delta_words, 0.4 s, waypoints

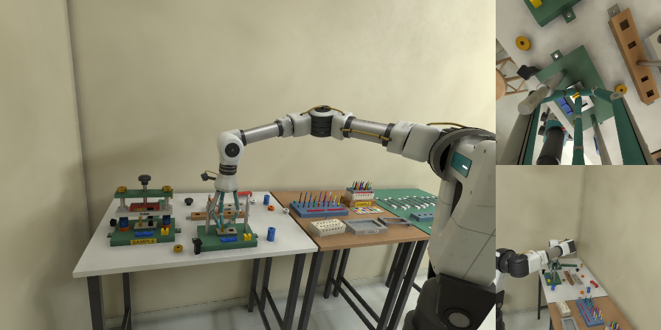R -47 458 764, -2 100 3, 69 0 72, 5, tips 0 -11 199, 6 4 199, -8 5 199. Base. Camera 515, 3 28 96, 100 -10 0

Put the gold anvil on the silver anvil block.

R down 7 close 5t499513495i489494495m515486492 B500500500
